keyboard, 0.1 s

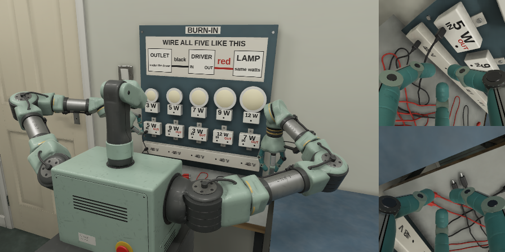R 327 449 959, 5 99 11, -95 8 -29, 24, tips 0 -20 147, 17 10 147, -17 10 147. L -228 371 1205, 41 59 70, 33 -81 49, 20, tips 0 17 145, 16 -9 146, -16 -9 146. Base. Camera 583, 1 28 96, 100 -2 0

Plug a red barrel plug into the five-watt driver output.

L> d17 f11 s12 k1 e5 j1 z3 thumb 0 1 1
